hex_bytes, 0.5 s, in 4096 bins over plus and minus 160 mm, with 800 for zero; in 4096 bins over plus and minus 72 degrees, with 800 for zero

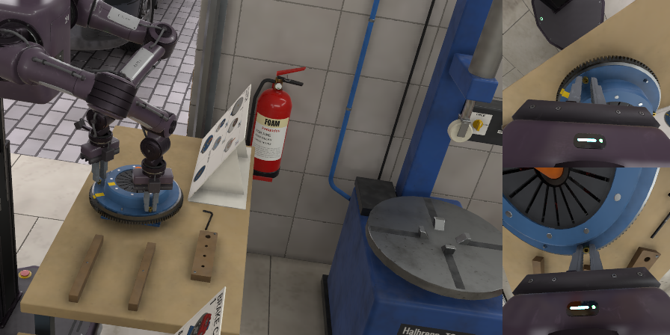R -143 1037 1446, 0 100 0, 97 0 25, 12. L -316 1028 1559, -1 100 1, 62 0 79, 16. Base. Camera 1119, 8 51 86, 99 -15 0

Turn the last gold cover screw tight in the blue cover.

8027FB8018007FCE40FFF7FC80085980B7FC80DFFD800800800
